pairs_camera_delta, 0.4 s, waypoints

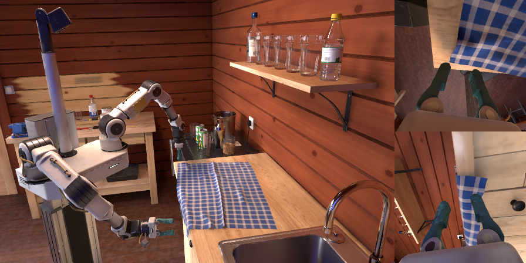R -112 404 1226, 100 -4 1, 3 98 19, 36. L -107 147 1766, 3 95 32, 1 32 -95, 33. Camera 1678, -3 -95 -32

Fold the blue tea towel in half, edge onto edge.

R: position x=+7 y=+7 z=+3 rotation rx=-25.9 ry=-1.1 rz=-2.7 grip=-3 | L: position x=+0 y=+9 z=-1 rotation rx=+0.0 ry=-1.2 rz=-0.2
